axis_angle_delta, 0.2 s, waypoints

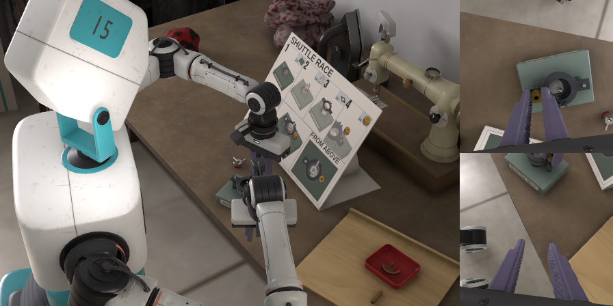R 405 10 111, 11 42 -90, 97 -26 0, 37. L 465 203 78, 0 0 -100, -61 79 0, 16. Camera 71 -966 1189, 20 75 -63, 97 -26 0

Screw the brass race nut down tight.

right position: 0.0 0.0 0.0
left position: 0.0 0.0 0.0; rotation: 0.00 0.00 -1.00 27.0; gripper: 0.0
